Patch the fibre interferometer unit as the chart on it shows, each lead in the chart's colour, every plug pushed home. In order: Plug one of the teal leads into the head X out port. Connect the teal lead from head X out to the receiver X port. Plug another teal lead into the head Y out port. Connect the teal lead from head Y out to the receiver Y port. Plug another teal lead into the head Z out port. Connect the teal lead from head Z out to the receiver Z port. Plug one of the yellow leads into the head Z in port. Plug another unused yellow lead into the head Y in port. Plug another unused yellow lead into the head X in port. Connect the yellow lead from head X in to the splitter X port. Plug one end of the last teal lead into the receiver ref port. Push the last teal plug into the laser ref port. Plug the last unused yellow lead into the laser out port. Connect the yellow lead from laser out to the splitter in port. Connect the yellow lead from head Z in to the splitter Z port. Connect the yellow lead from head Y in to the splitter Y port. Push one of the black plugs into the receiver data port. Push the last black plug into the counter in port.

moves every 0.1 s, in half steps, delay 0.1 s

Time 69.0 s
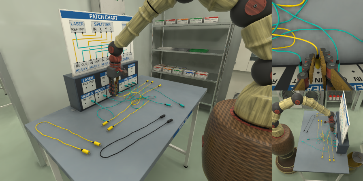C524 R459592449487599510439500421012e545465400

hold
R502496502
R502496502
hold
hold
R498496502
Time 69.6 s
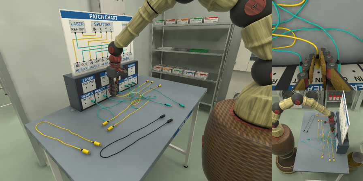C524 R459592449487599510439500421012e544465400

R493496504
R489494506
R489494508
R490494510
R488492511503502504500
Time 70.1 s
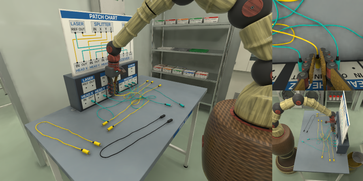C524 R456592450488599510439500421012e543466401

R486492513
R486492513503500504500
R486492513
R490494510
R497494505
